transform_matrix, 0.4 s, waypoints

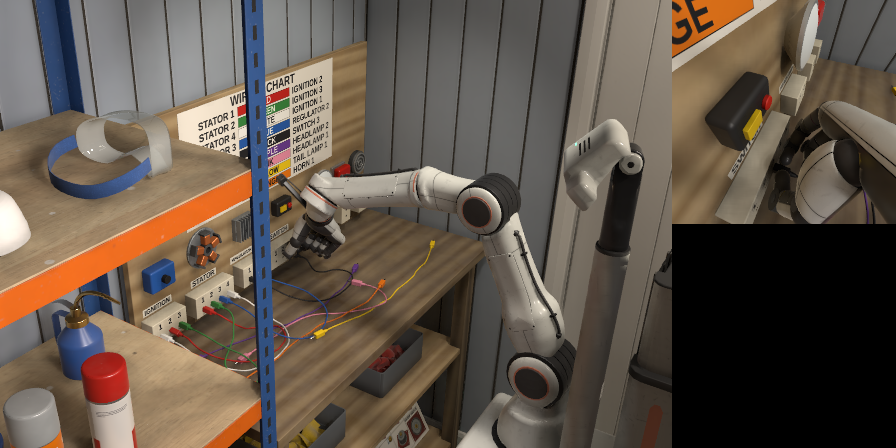R 763 -107 51, 47 20 -86, 5 -98 -20, 1, tips 25 51 154, 28 82 157, 9 64 89, -13 61 80, -32 59 72. Base. Camera -291 1284 1011, 50 -74 -45, -83 -56 1
matrix: 0.882 0.047 0.469 0.763 -0.055 -0.978 0.203 -0.107 0.468 -0.205 -0.860 0.051; gripper: 0.001; thumb: 0.025 0.051 0.154; index: 0.028 0.082 0.157; middle: 0.009 0.064 0.089; ring: -0.013 0.061 0.080; little: -0.032 0.059 0.072
base: 0.000 0.000 0.000

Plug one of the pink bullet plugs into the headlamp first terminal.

matrix: 0.882 0.048 0.469 0.763 -0.055 -0.978 0.203 -0.107 0.468 -0.205 -0.859 0.051; gripper: 0.008; thumb: 0.025 0.046 0.154; index: 0.026 0.088 0.156; middle: 0.009 0.060 0.101; ring: -0.014 0.058 0.089; little: -0.030 0.056 0.082
